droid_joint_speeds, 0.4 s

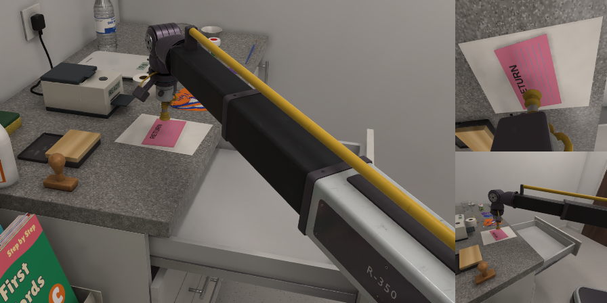R joints 3 94 210 210 1 -89 42, 964 -39 911, 8 1 -100, -70 -71 -6, 40. Torso joints 548. Camera 3 389 1459, 72 -45 -52, -52 -85 2

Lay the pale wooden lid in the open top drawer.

[-0.18, 0.09, -0.045, -0.045, 0.06, 0.38, 0.17, 0.00, 0.000]
